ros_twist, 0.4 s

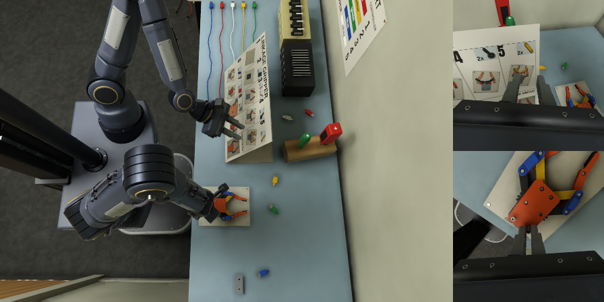R 349 -168 853, -1 1 -100, 68 -73 -1, 8. L 473 62 1036, 76 -25 -60, -31 -95 0, 28. Base. Camera 431 -277 1917, 0 30 -96, 100 -3 -1

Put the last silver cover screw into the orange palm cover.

right_twist: {linear: {x: -0.001, y: 0.001, z: -0.019}, angular: {x: 0.00, y: 0.00, z: 0.00}}
right_gripper: {position: 0.000}
left_twist: {linear: {x: 0.000, y: 0.000, z: 0.000}, angular: {x: 0.00, y: 0.00, z: 0.00}}
left_gripper: {position: 0.028}
cmd_vel: {linear: {x: 0.000, y: 0.000}, angular: {z: 0.000}}
